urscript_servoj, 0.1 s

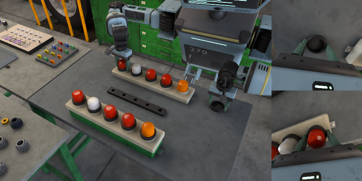R joints 121 95 -86 135 -87 93 -129, 329 -411 52, 0 0 -100, -18 -98 0, 63. L joints 122 39 -95 132 88 -86 89, 363 133 16, 0 0 -100, -7 -100 0, 63. Torso joints 358. Base. Camera 1153 147 816, -62 -36 -70, -47 88 -4
servoj([2.1043, 1.6518, -1.4941, 2.3529, -1.5211, 1.6250, -2.2579]) # right
rq_move(109) # right
servoj([2.1280, 0.6882, -1.6525, 2.3088, 1.5393, -1.5091, 1.5499]) # left
rq_move(109) # left
set_torso([0.358])
set_base([0.000, 0.000, 0.0000])

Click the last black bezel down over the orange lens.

servoj([2.0696, 1.6541, -1.5245, 2.3532, -1.5614, 1.5786, -2.2626]) # right
rq_move(132) # right
servoj([2.1285, 0.6830, -1.6520, 2.3015, 1.5419, -1.5103, 1.5477]) # left
rq_move(121) # left
set_base([0.000, 0.000, 0.0002])
